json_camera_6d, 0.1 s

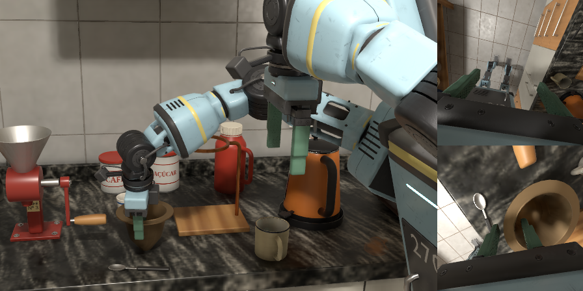R -181 190 1244, -3 86 51, -1 -51 86, 41. L 100 10 807, -3 95 31, -18 -31 93, 110. Camera 1561, 3 -95 -31
{"right": {"position": [-0.181, 0.190, 1.244], "rotation": [-0.999, -0.023, -0.022, -0.007, -0.510, 0.860], "gripper": 0.041}, "left": {"position": [0.100, 0.010, 0.807], "rotation": [-0.983, 0.032, -0.182, -0.183, -0.314, 0.932], "gripper": 0.110}}

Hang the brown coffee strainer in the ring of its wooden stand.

{"right": {"position": [-0.181, 0.197, 1.248], "rotation": [-0.999, -0.026, -0.023, -0.006, -0.510, 0.860], "gripper": 0.041}, "left": {"position": [0.100, 0.010, 0.807], "rotation": [-0.983, 0.032, -0.182, -0.183, -0.314, 0.932], "gripper": 0.110}}
